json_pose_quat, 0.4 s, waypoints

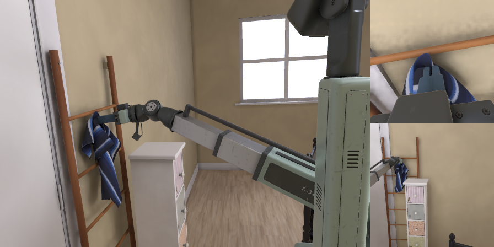R 293 907 1247, 0 99 -13, 100 0 0, 3. Camera -669 387 1413, 96 19 -19, 18 -98 -5
{"arm": {"position": [0.293, 0.907, 1.247], "rotation": [0.465, -0.533, -0.532, -0.466], "gripper": 0.003}}

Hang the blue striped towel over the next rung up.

{"arm": {"position": [0.293, 0.926, 1.154], "rotation": [0.327, -0.629, -0.627, -0.324], "gripper": 0.001}}
